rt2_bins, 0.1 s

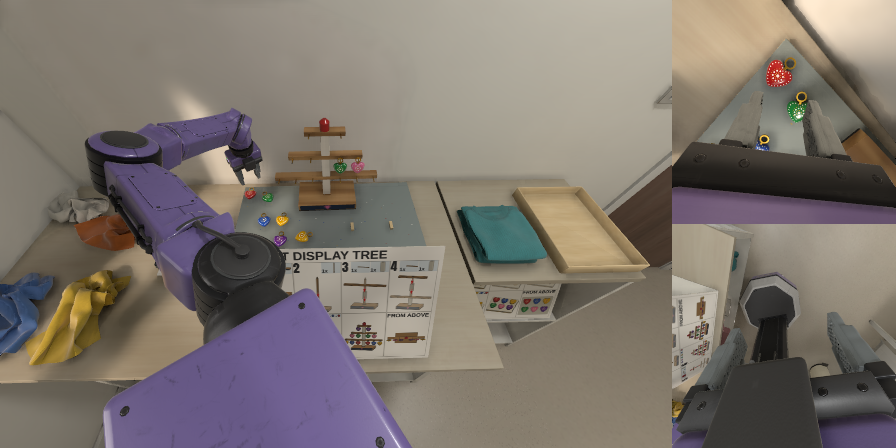R 385 -177 391, 0 0 -100, 0 -100 0, 94. L 210 789 115, -2 19 -98, 100 6 0, 47. Base. Head 57 52. Camera 91 64 709, 34 52 -78, 84 -54 0

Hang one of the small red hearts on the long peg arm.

0 128 128 128 128 128 128 0 127 131 123 128 128 128 129 128 128 128 128 128
